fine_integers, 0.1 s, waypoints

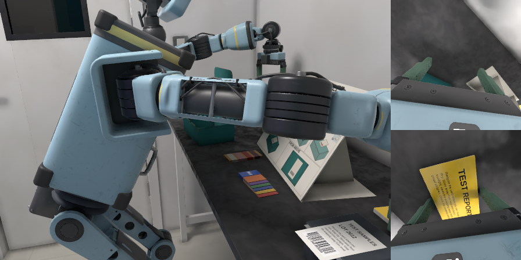R 599 -483 844, 0 0 -100, -100 9 0, 110. L 622 290 1032, 1 0 -100, 43 -90 1, 110. Base. Camera 54 -919 1235, 18 94 -30, 98 -20 -5
59870,-48291,84393,-21227,23150,-48,11000,62165,28974,103214,30606,6854,67,10993,0,0,0

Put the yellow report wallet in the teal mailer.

59826,-48287,84379,-21256,23123,-108,10349,62190,29012,103259,30604,6854,67,10993,57,-5,3
